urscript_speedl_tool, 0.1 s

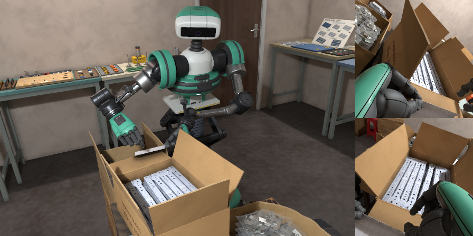R -166 512 958, 37 92 13, 46 -6 -89, 5, tips 15 34 124, 15 64 125, 6 44 73, -10 40 65, -21 39 59. L -71 560 1017, -80 21 -56, -59 -11 80, 0, tips 17 -43 124, 18 -52 126, 7 -45 63, -10 -43 56, -22 -42 51. Base. Camera 1483, -2 40 92, 100 5 0

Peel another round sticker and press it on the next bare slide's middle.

speedl(in_tool([0.000, 0.000, 0.000, 0.00, 0.00, 0.00]), a=5) # right
rq_move(245) # right
set_thumb([-0.003, -0.079, 0.013]) # right
set_index([-0.002, 0.042, 0.011]) # right
set_middle([-0.005, -0.002, 0.039]) # right
set_ring([-0.005, -0.010, 0.036]) # right
set_little([-0.001, -0.005, 0.036]) # right
speedl(in_tool([0.000, 0.000, 0.000, 0.00, 0.00, 0.00]), a=5) # left
rq_move(255) # left
set_thumb([0.000, 0.000, 0.000]) # left
set_index([0.000, 0.000, 0.000]) # left
set_middle([0.000, 0.000, 0.000]) # left
set_ring([0.000, 0.000, 0.000]) # left
set_little([0.000, 0.000, 0.000]) # left
set_base([0.000, 0.000, 0.00])
